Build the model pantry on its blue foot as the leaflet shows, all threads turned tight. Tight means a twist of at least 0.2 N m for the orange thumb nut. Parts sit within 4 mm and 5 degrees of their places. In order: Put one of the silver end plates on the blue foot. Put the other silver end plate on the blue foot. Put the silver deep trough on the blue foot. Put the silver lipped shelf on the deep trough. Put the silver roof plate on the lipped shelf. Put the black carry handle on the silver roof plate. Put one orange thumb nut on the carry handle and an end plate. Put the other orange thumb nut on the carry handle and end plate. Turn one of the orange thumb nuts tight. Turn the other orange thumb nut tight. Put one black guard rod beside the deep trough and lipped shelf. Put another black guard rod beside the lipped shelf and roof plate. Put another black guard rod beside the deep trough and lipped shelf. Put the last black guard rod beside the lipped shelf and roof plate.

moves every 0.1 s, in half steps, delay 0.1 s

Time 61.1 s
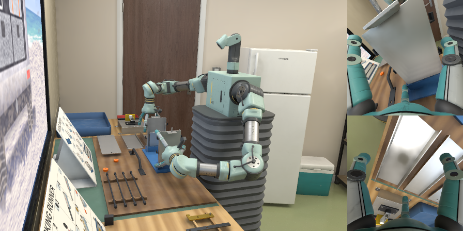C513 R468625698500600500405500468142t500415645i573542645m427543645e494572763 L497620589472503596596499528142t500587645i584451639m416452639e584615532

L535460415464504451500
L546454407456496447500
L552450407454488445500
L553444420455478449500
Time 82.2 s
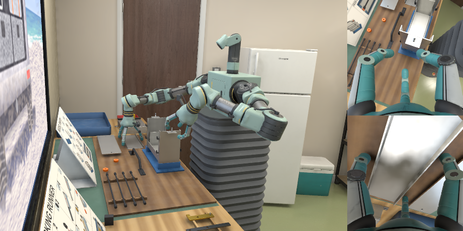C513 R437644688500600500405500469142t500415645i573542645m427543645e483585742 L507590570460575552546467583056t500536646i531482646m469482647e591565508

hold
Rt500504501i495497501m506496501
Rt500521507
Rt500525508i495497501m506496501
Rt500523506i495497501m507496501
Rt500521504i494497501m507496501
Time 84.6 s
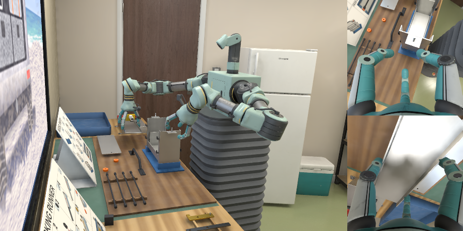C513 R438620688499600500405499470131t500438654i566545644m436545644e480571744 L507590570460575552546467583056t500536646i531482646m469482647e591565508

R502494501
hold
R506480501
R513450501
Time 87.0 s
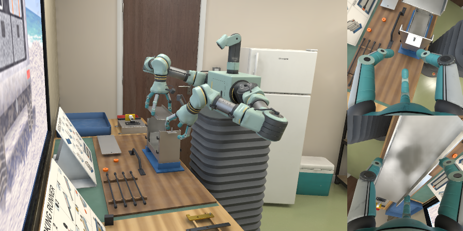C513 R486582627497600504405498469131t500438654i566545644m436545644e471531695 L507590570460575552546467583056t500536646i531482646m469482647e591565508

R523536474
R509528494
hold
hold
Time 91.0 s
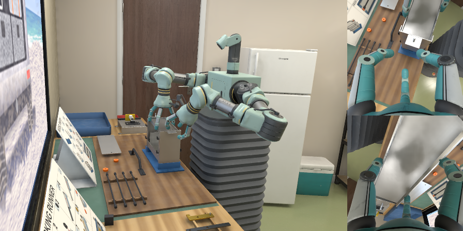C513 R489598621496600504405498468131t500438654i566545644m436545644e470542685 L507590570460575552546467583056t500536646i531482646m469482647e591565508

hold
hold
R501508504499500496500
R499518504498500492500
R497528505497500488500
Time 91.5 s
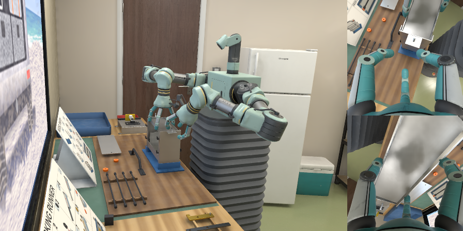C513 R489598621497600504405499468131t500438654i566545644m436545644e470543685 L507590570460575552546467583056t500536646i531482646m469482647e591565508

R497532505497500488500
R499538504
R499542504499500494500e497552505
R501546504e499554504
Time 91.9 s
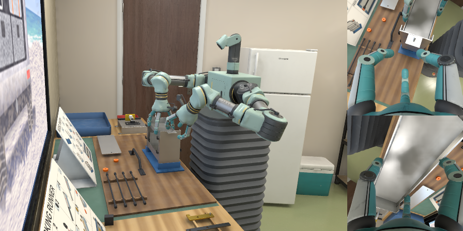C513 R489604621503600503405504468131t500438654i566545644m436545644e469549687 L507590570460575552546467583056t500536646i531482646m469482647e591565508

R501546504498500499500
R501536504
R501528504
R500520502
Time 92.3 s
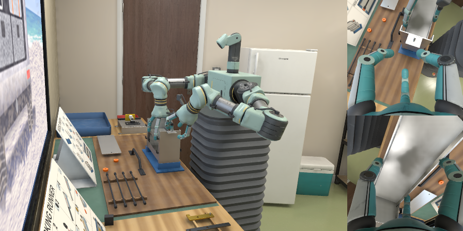C513 R489612621504600502405504468131t500438654i566545644m436545644e469557688 L507590570460575552546467583056t500536646i531482646m469482647e591564508

R500514502
R502508501
hold
hold
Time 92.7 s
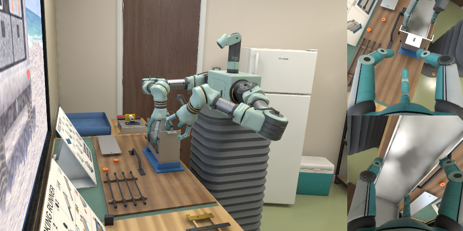C513 R489614621504600502405504468131t500438654i566545644m436545644e469559688 L507590570460575552546467583056t500536646i531482646m469482647e591564508

hold
Rt500493499i513507494m489506496
R501498504500500500500t500490498i517509491m483509491
hold
Rt500491498i514507491m486507492
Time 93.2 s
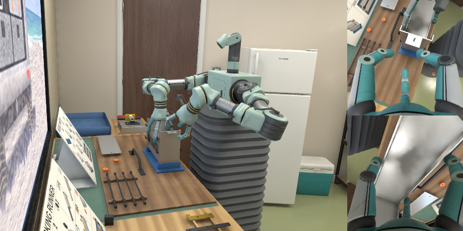C513 R489614621504600502405504468142t500432653i578551639m425550640e469559688 L507590570460575552546467583056t500536646i531482646m469482647e591564508

Rt500492497i505500499m495499500
R502498501t500491496i501496502m500495503
Rt500492495i498494504m500495503
R502498501t500494496i498495503m500497502
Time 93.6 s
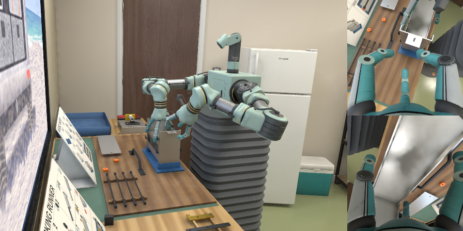C513 R489615621504600502405504468142t500421649i586552636m417551638e469559688 L507590570460575552546467583056t500536646i531482646m469482647e591564508

hold
Rt500498499
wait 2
R501470504t500501500i490494506m510493506
R501438504t500501500e498456499
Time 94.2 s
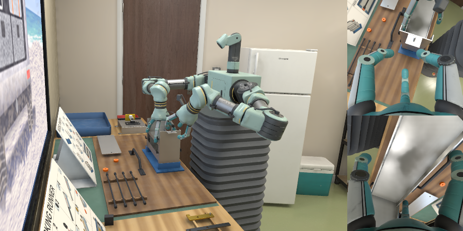C513 R489615621504600502405504468142t500416646i584549638m416549639e469560688 L507590570460575552546467583056t500536646i531482646m469482647e591564508

R500400502m509494506e500420498
R503376503i495497503m505497503e503406495
R501362504t500499500i497498502m503498502
R494358510500496500500i497498502
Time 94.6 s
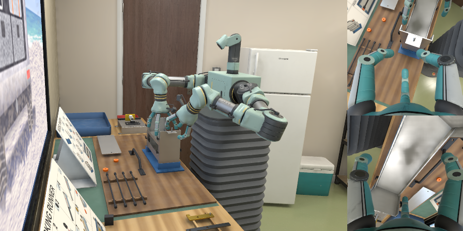C513 R488603621504600502405504468142t500417646i575543644m426543645e469550688 L507591570460575552546467583056t500536646i531482646m469482647e591565508

R474376531496484501500t500500499i496498502m505497503
R449402555493470504500t500510503i485492506m517490506e502456559
R427442581491458506500t500504502i497498502m504498502e493504584
R412478595492450508500t500499500i502501499m496502498
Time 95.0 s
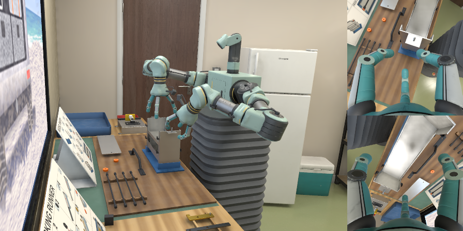C513 R485582624503600501408503462142t500419646i569540647m432539648e470534693 L507590570460575552546467583056t500536646i531482646m469482647e591565508

R405504603494446510500
R401514604496444509500
R403516603498442511500
R403516603500444510500t500499500m499501500e506548587
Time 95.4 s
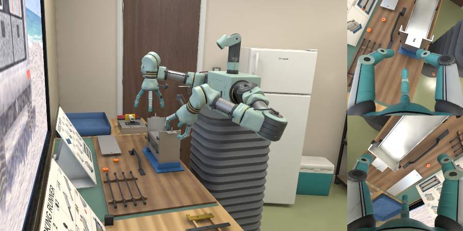C513 R470581639499600496422497437142t500418646i571541646m429541646e469541709 L507590570460575552546467583056t500536646i531482646m469482647e591565508

R403516603505444511500e511534580
R401518604507444511500e513530573
R400528598508442508500e511534555
R399538592510442508500e508548541
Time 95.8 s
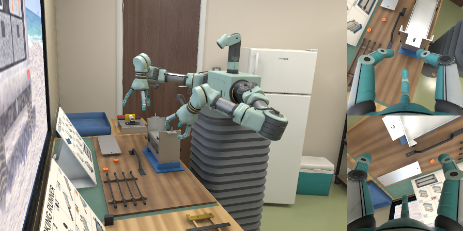C513 R456583653495600496442494419142t500417646i571541646m428542646e470547723 L507590570460575552546467583056t500536646i531482646m469482647e591565508

R401556577512444505500e505556519
R403574560514446505500e500564498
R405590543513448503500e496578476
R408600530515448501500e496588456
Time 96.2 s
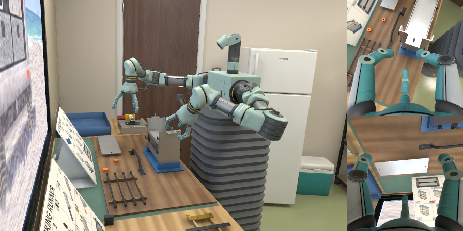C513 R438592668493600500474498404142t500417646i571541646m428542646e472555728 L507590570460575552546467583056t500536646i531482646m469482647e591565508

R413606525514450499500e496596439
R415610522514452497500
R417612522515452494500
R418608520515454492500
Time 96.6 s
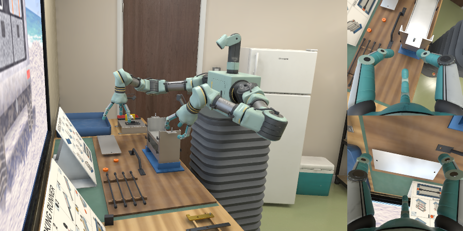C513 R423608673493600505501505400142t500417646i571541646m428542646e471569721 L507590570460575552546467583056t500536646i531482646m469482647e591565508

R430598517513458493500
R444582513511464493500
R465552508507476496500
R482526504
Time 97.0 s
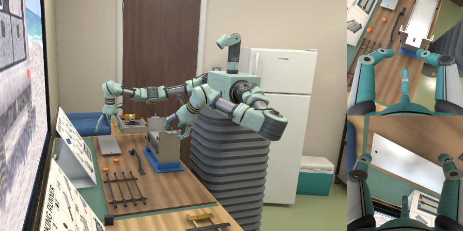C513 R411624676497599511525511404142t500417646i571541646m428542646e471578708 L507590570460575552546467583056t500536646i531482646m469482647e591565508

hold
R500498502500498502500
hold
R504498501
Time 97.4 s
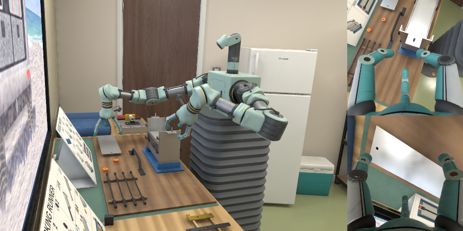C513 R408628677497599513531513406142t500417646i571541646m428542646e471578704 L507590570460575552546467583056t500536646i531482646m469482647e591565508

R504508499
R506530499500500502500
R506550499
R506562501
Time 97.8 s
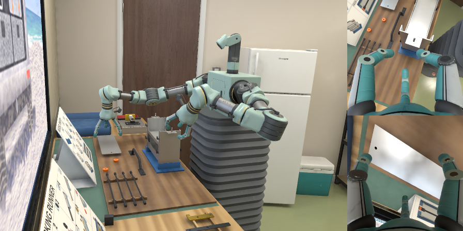C513 R408630676496599513531513406142t500417646i571541646m428542646e471579704 L507590570460575552546467583056t500536646i531482646m469482647e591565508

R504560501
R504554501
R502540501
R504524501
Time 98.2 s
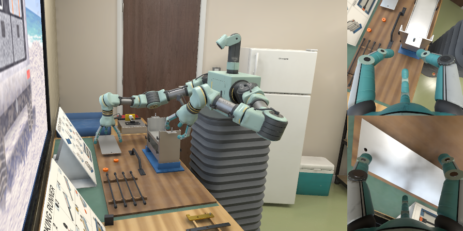C513 R408640676496599513531514406142t500417646i571541646m428542646e473583702 L507590570460575552546467583056t500536646i531482646m469482647e591565508

hold
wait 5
R505496503
R506496501
hold
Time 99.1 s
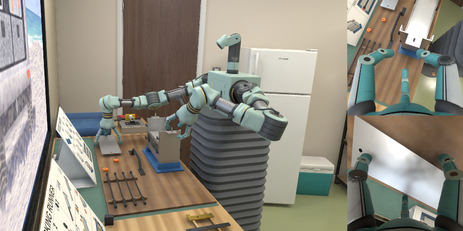C513 R408643676496599513531514406142t500417646i571541646m428542646e473584702 L507590570460575552546467583056t500536646i531482646m469482647e591565508

hold
R505496503
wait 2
Ri494497501m502499500
Ri482490506m515491505
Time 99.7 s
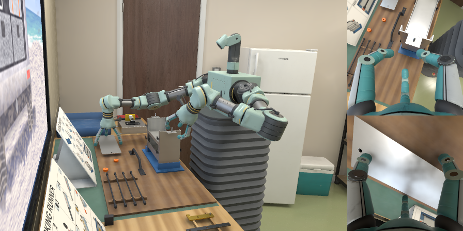C513 R409642676496599513531514406142t500417646i571541646m428542646e473585702 L507590570460575552546467583056t500536646i531482646m469482647e591565508

Ri482490505m518490506
Ri482490504m518490505
Ri482490502m518490503
Ri482490502m518490503
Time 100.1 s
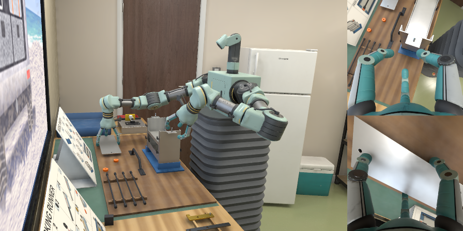C513 R409642676496599513531514406129t500417646i557533650m441534651e473585702 L507590570460575552546467583056t500536646i531482646m469482647e591565508

Ri481492501m519492502
Ri481495501m518494502
Ri481497501m518497502
Ri481498501
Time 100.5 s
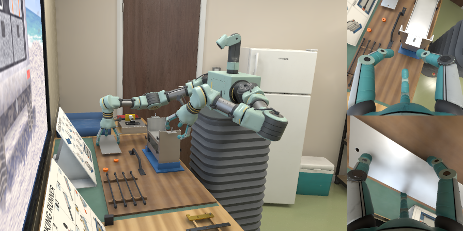C513 R409642676496599513531514406124t500417646i556527651m442529652e473585702 L507590570460575552546467583056t500536646i531482646m469482647e591565508

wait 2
R503486503
R503472503
R503448503
R504424501
R504398501
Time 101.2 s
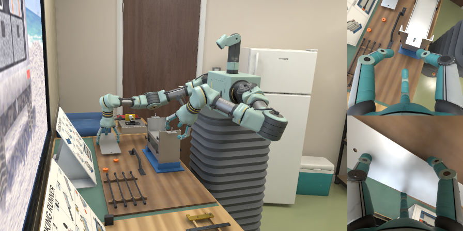C513 R408640676496599513531514406124t500417646i556528651m441529652e473584703 L507590570460575552546467583056t500536646i531482646m469482647e591565508

R506386501
R504392501498500500500
R504410501
R505440503
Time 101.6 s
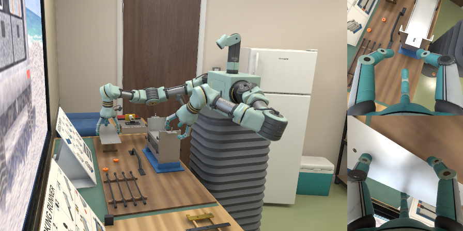C513 R409624676495599513531514406124t500417646i556528651m441529652e471577705 L507590570460575552546467583056t500536646i531482646m469482647e591565508

hold
hold
hold
hold
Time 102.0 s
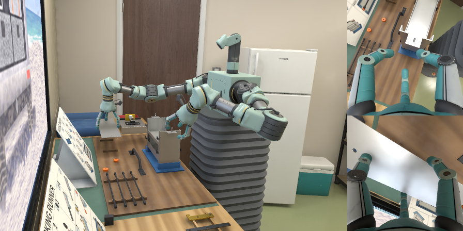C513 R409617676495599513531514406124t500417646i556528651m441529652e470574705 L507590570460575552546467583056t500536646i531482646m469482647e591565508

R516468498
R530438495496498499500e495468524
R544402494e492434545
R558382492494500499500e489404556
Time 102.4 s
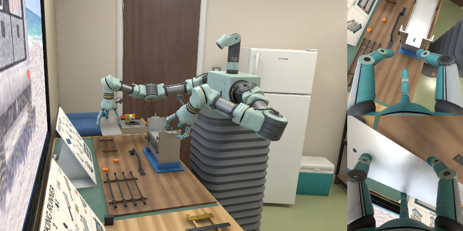C513 R411613675495599512531513406124t500417646i556528651m441529652e470573706 L507590570460575552546467583056t500536646i531482646m469482647e591565508

R569374488493500498500e493386555
R580376481e499386548 Le490504502
R593394467495500495500e504402534
R606416454495500495500e509408529
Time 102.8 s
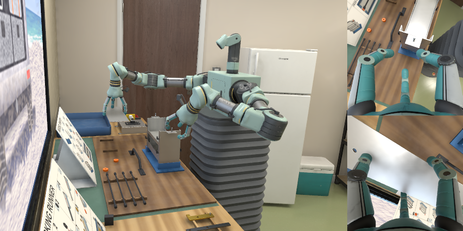C513 R421594672495599510531511406124t500417646i556528651m441529652e469557717 L507590570460575552546467583056t500536646i531482646m469482647e591565508

R619444441
R626464435495502497500
R629474430495502497500
R631480428
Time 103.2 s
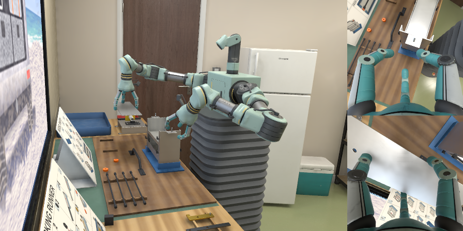C513 R439585663496600508531509405124t500417646i556528651m441529652e470544721 L507590570460575552546467583056t500536646i531482646m469482647e591566508

R630482426495500497500
R628486426495500497500
R621494430495500497500
R614502436e494490450
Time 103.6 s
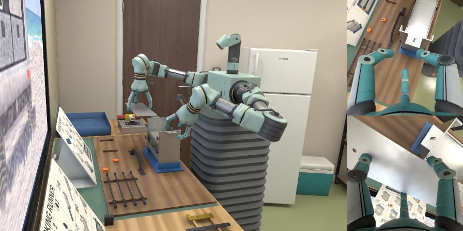C513 R459583651497600506531507405124t500417646i556528651m441529652e471537717 L507590570460575552546467583056t500536646i531482646m469482647e591566508

R599508448
R579510459
R552506475
hold
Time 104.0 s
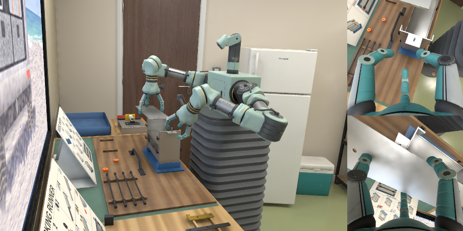C513 R474585642497600505531506405124t500417646i556528651m441529652e470535709 L507590570460575552546467583056t500536646i531482646m469482647e591565508

R512498497498500499500
hold
hold
hold
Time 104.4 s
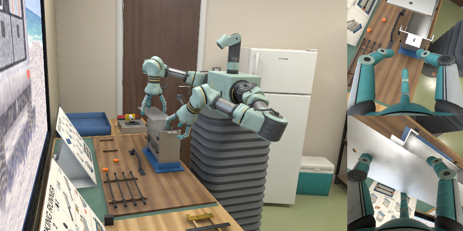C513 R476586641498600505531505405124t500417646i556528651m441529652e470535708 L507590570460575552546467583056t500536646i531482646m469482647e591565508

hold
hold
R499496504
hold
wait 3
